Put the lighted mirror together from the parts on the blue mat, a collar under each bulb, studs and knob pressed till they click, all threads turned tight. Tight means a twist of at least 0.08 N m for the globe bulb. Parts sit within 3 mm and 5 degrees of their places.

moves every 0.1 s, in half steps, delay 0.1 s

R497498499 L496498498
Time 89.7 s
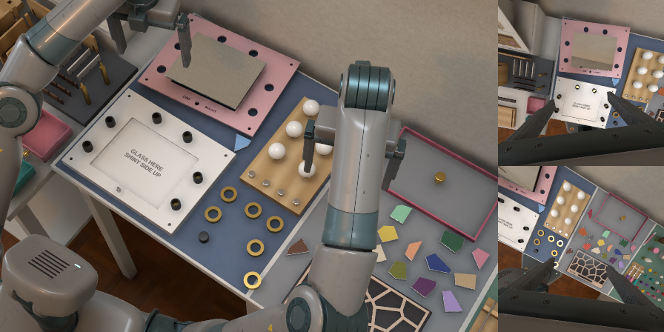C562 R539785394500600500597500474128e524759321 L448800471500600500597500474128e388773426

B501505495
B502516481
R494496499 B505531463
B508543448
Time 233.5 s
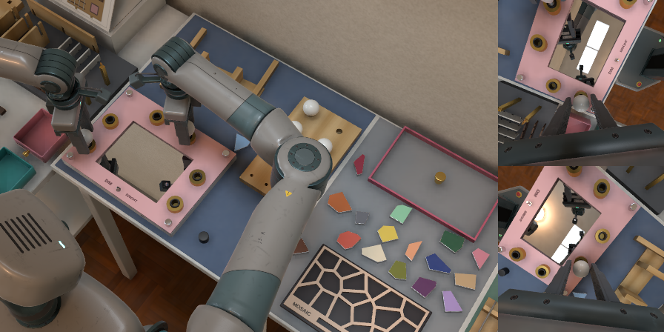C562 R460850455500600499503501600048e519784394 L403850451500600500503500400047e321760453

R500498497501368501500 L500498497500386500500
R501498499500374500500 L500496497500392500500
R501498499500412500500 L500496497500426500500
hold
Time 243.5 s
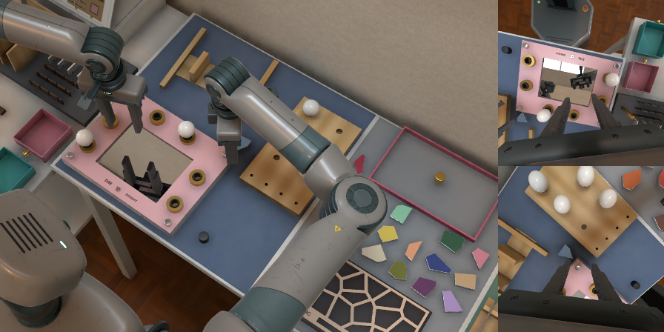C562 R488847441500600501500501400053e543791377 L431837452500600500402500518052e349745460

R594484450499460499500 L632504505501388499500e636490507
R594486450499460499500 L632504505501388499500e637494499
R595486451499460499500 L632502505501388499500e636496493
R595486451499460501500 L629504506501386499500e632496484
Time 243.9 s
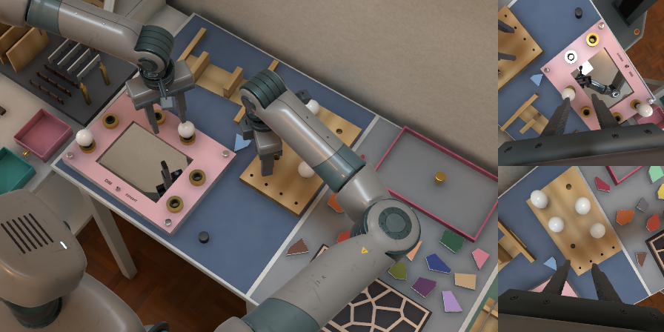C562 R508844432501600501529501404053e558789362 L457838454500600500418500442052e380742461

R592486451499460501500 L629504506501386499500e632504479
R592486451500460500500 L631504507501388499500e631506470
R592486451499460499500 L631502507501388499500e631510464
R592486451499460499500 L629502506501388499500e629514457
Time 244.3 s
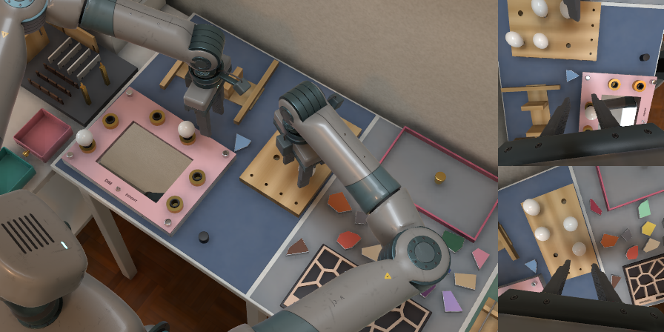C562 R522843424500600501549501413053e566787351 L478839455499600500467500406052e398742458

R591486452499460499500 L628504507501388499500e629524452
R591486452500460500500 L628506507501386499500e629532443
R585484456500462500500 L622506507501382499500e625538438
R577486459500466500500 L612508507503382500500
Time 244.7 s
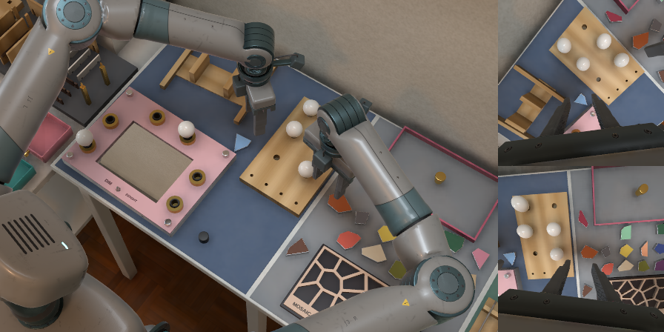C562 R539841416500600500569500428053e573785338 L502840456499600500536500407052e422745449

R556488470500474497500 L590514505501414499500
R534492480500484497500 L561518504501452499500
L530516503
L509508502
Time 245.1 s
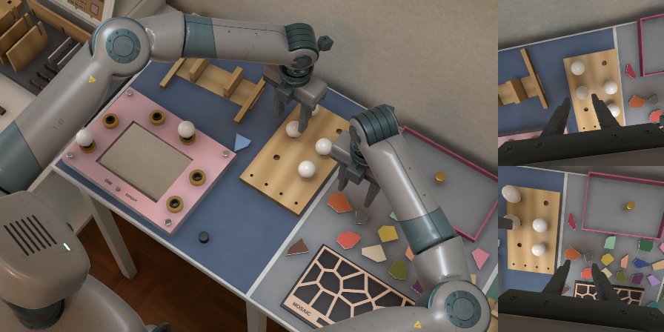C562 R551839410500600501581501441053e576783329 L520843457499600499581501441052e439753439

R499498499500500500500
L497498500501500499500
hold
hold
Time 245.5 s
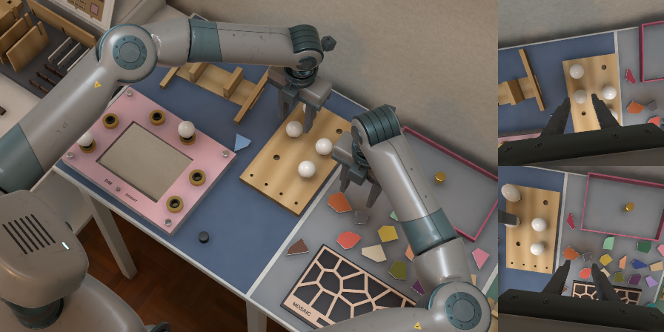C562 R552839409500600501581500442053e576783328 L522844458499600500582501442052e441755438

L496498499
hold
R494498500
R493498502
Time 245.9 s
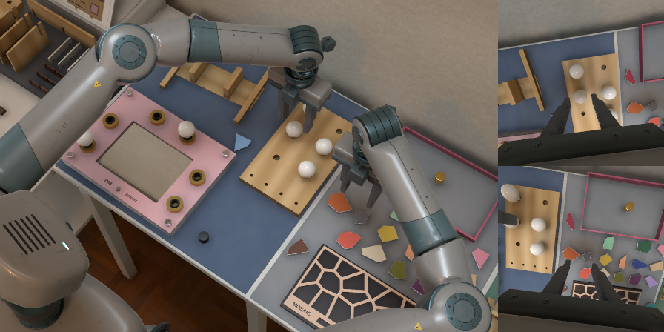C562 R552839409500600501581500442053e576783329 L522844457499600500582501442052e441755438

R493498502
hold
hold
hold
L496520499
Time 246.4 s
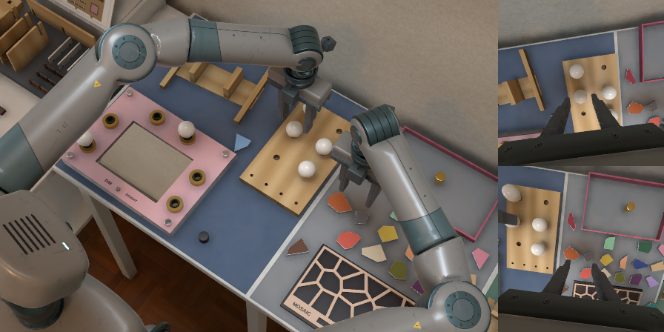C562 R551839410500600501581500442053e576784329 L522844457499600500582501442052e441755438

L494540500
L494554500
L496550502
L496536499
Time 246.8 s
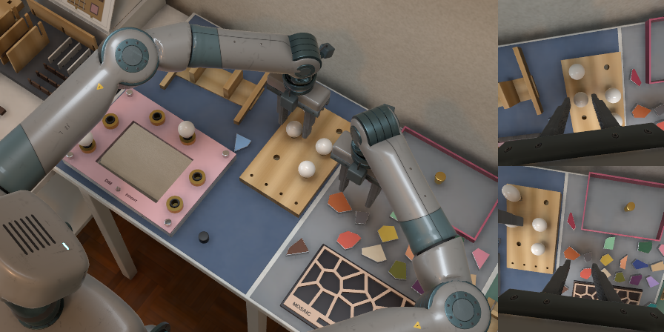C562 R551839410500600501581500442053e576784329 L521852458499600500582501442052e441760439

L496522499
Le501522501
hold
hold
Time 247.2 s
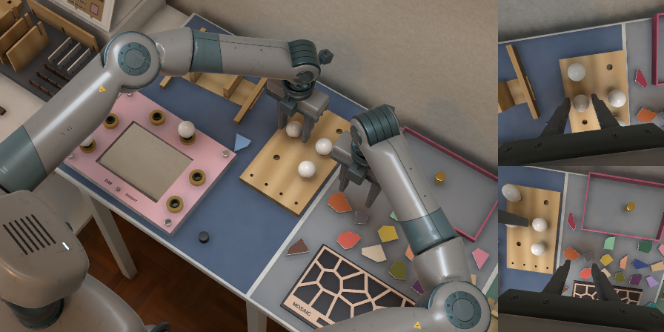C562 R551839410500600501581500442053e576784329 L521855458499600500582501442052e441762439

hold
hold
L497498497500500500480
hold
hold
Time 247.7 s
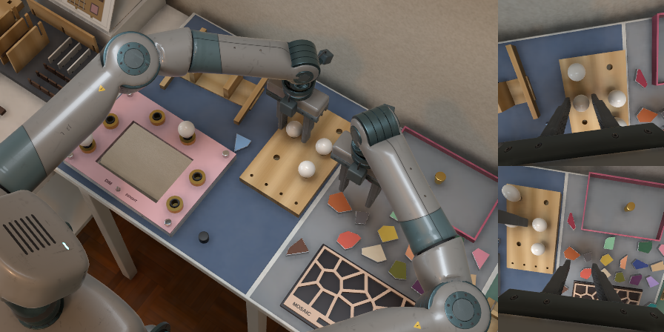C562 R551839410500600501581500442053e576784329 L521855458499600500582501442038e441763439

hold
L497476497500498500500
L497440497500496500500
R495496503 L492402500500492500500
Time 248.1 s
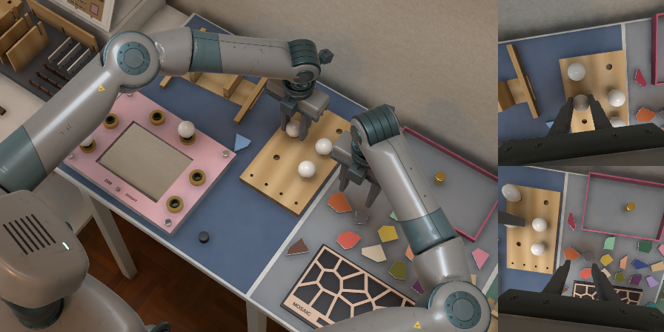C562 R552839410500600500581500442053e576784329 L521851458499600500582501443036e441760439

R491496513 L480384501500490500500e480434501
R486498525 L452394503500490500500e453424517
R483500533 L412428505500488500500e421424537
R481502539 L382462509500488500500e392436551
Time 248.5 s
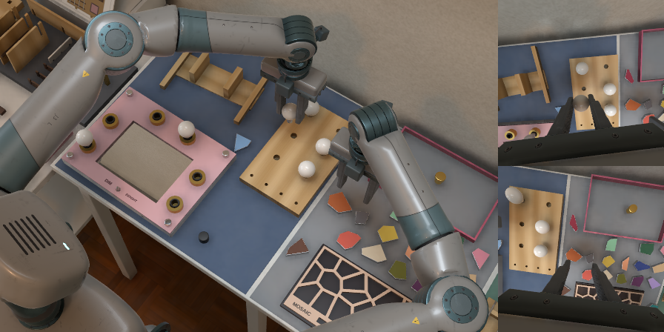C562 R550839413500600500581501442053e575783333 L514833458500600501586501449036e432746443

R480500544 L365484510497488500500e383450553
R480500544 L362494510497490500500e382460548
R481500545 L362498508499490501500e383466540
R483500543 L362498508499490501500e384472533
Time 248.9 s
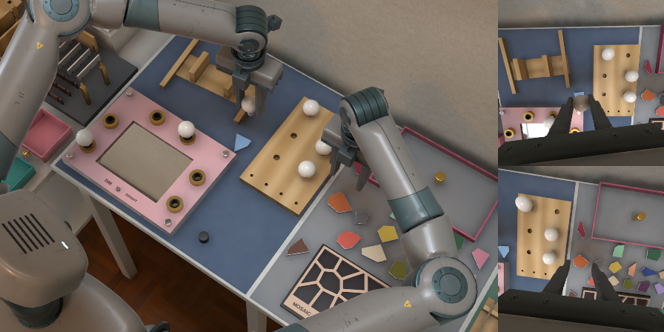C562 R547839420500600500581500442053e572784339 L493832460500600501589500454036e415738450

R481500545 L363498509499490501500e381476528
R480500544 L362498511499488501500e381480522
R478500545 L363498509499488501500e374498524
R478500545 L362498508499490501500e368514524
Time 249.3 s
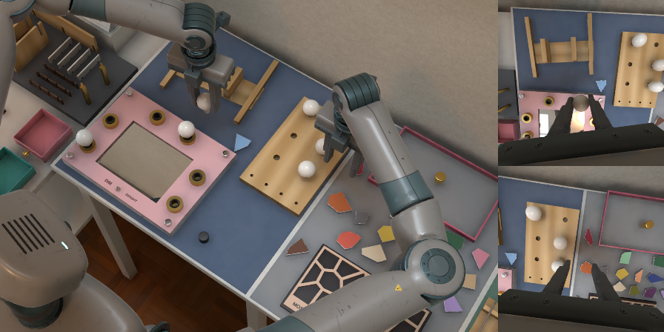C562 R544840429500600500581500442053e569784347 L469831462500600501592500460036e393732455

R481502545 L363498509499490501500
R481502545 L365496510499490501500e365524510
R481504542 L365496510499490501500e364534505
R482504541 L363500509499490501500
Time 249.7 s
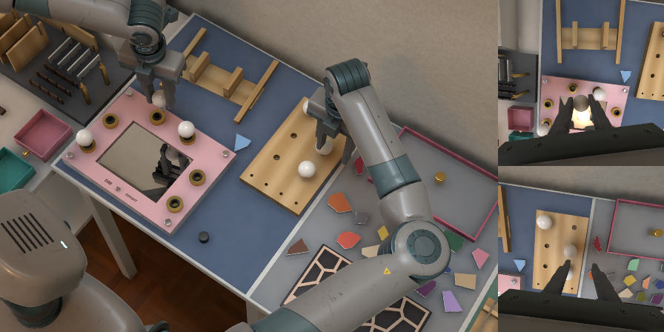C562 R541840437500600500581500442053e564784355 L444831464500600500594500466036e367734458

R484504536 L363502509499490501500e364542491
R486506533 L376518507501490501500e379554488
R489508525 L396544506501492501500
R491512519 L427566504501494501500
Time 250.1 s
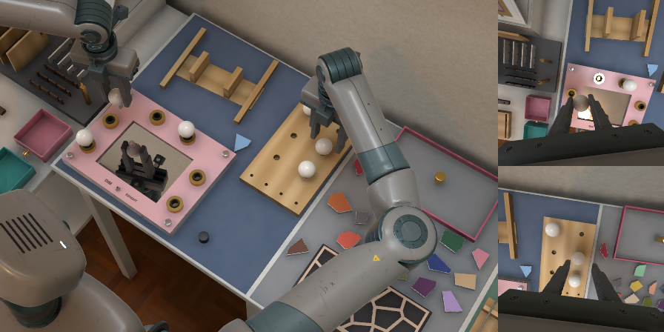C562 R538842444500600500581500442053e560784361 L421833466500600500596500472036e342741456

R496510510 L462570501
R499508504 L487552499
L500528497
hold
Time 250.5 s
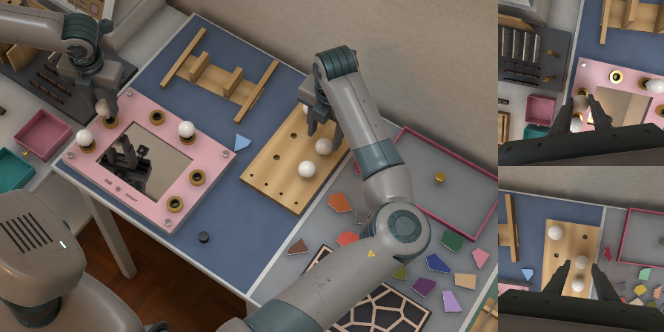C562 R537844446500600500581500442053e558785364 L414845467500600500597500474036e333750456

L500498497500500500500
L500496497
hold
hold
hold
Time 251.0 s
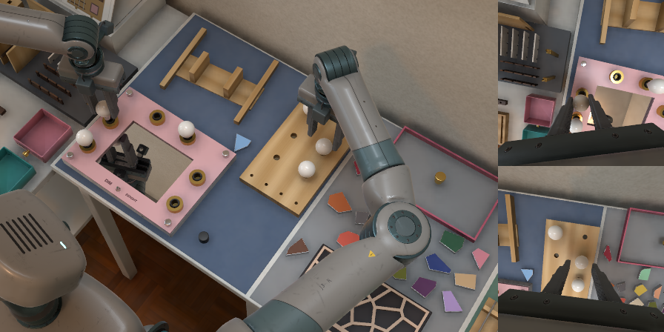C562 R537844446500600500581500442053e558785364 L414845467500600500597500474036e334750456

R504500496
hold
hold
hold
R500520497
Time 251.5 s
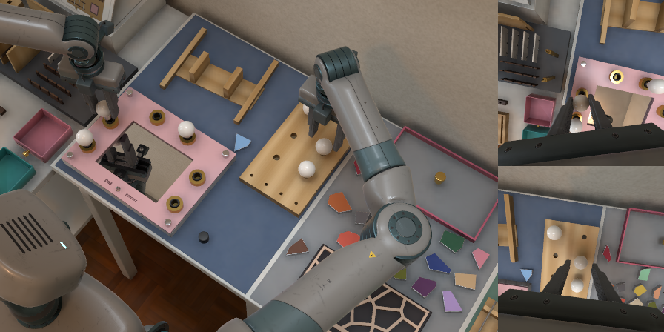C562 R537844446500600500581500442053e558785363 L414845467500600500597500474036e334750456

R500540497
R500554497
R500550497e496520502
R500534497e496514502
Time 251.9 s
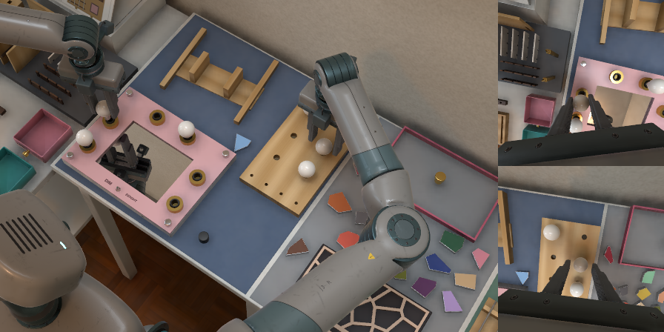C562 R537850446500600500581500442053e558788363 L414845467500600500597500474036e334750456

R500520497
hold
hold
hold
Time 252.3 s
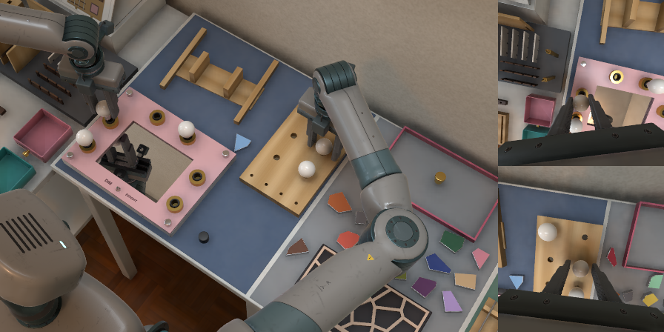C562 R537855446500600500581500442053e557790363 L414845467500600500597500474036e334750456

R500498497500498500480
hold
R500498497500500500500
hold
R500478497500498500500
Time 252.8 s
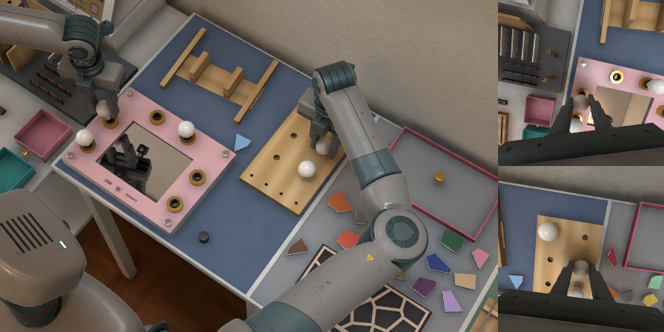C562 R537855446500600500582500442037e557790363 L414845467500600500597500474036e334750456

R498444496500494500500
R477422493500488500500
R440426484500484500500 L500498497
R404450476500482500500
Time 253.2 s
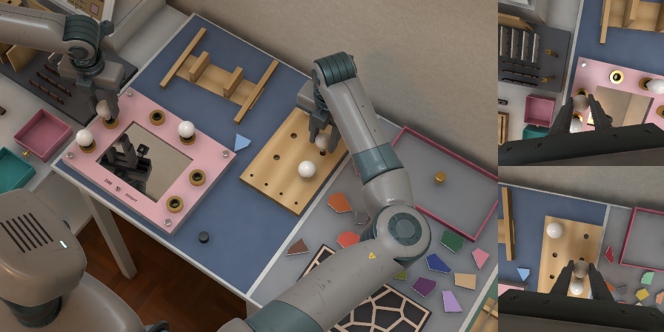C562 R535846445500600500584500446037e558787363 L414845467500600500597500474036e334750456

R386474471500484500500e485494519
R378490469499484501500e479498527
R376498467499486501500
R374500467499486501500
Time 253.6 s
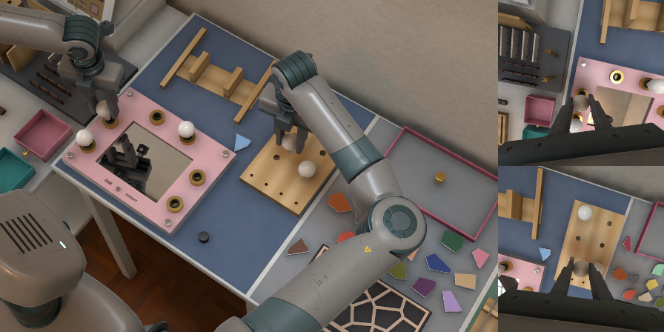C562 R515841441501600501589500455037e556784366 L414845467500600500597500474036e334750456

R375500469499486501500
R375500469499484501500
R376500467499484501500
R376502467499484501500
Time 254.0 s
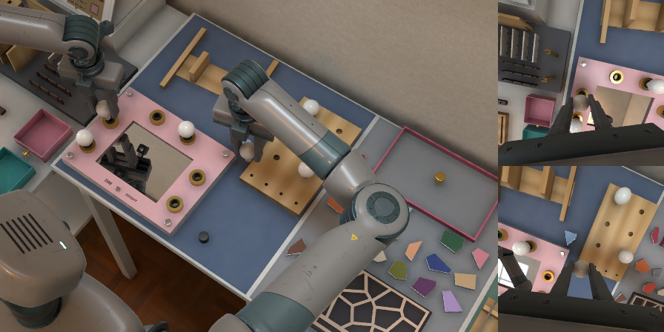C562 R489842435501600500594500465037e548786374 L414845467500600500597500474036e334750456

R376504467501484501500
R392510471501486501500
R418518478501490501500
R448518486
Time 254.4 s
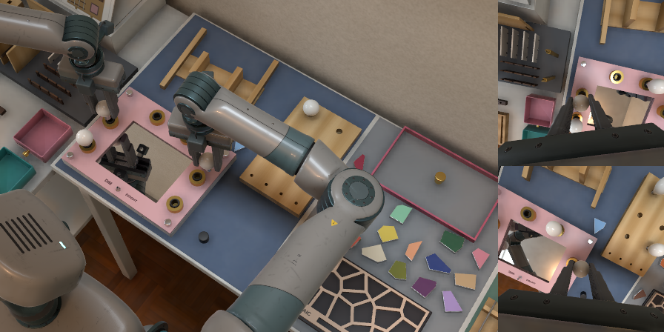C562 R471843430501600501596500472037e540788380 L414845467500600500597500474036e334750456

R475510491499498501500
hold
hold
hold
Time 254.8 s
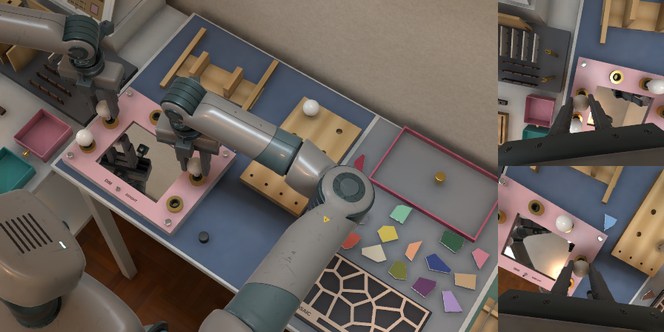C562 R466845429500600500596500474037e537790383 L414845467500600500597500474036e334750457

L501498499
R500500497 L506500500
L507500501
hold
R500502497 L503500500
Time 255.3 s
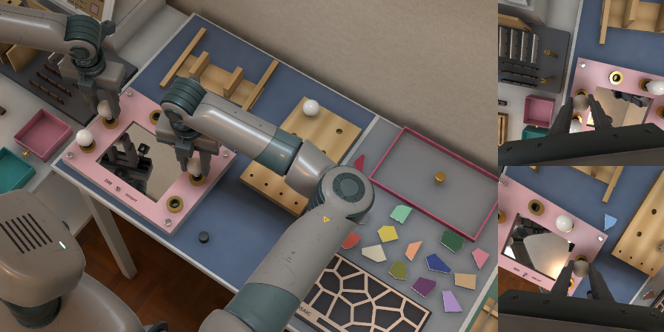C562 R466845429500600500596500474037e537790383 L415846467500600500597500474036e335750457

R500506497 L501504499
R500508497 L501508499
R500510497 L500508497
R501510496 L500508497e506516505
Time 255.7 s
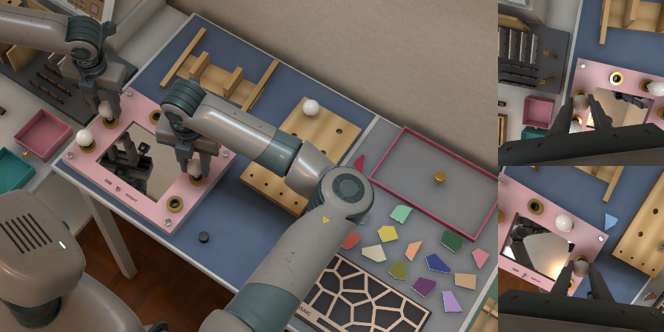C562 R466847429500600500596500474037e537791383 L415847467500600500597500474036e335751457

R501510496 L501508496e500524506
R500508497 L500508497e500524506
hold
hold
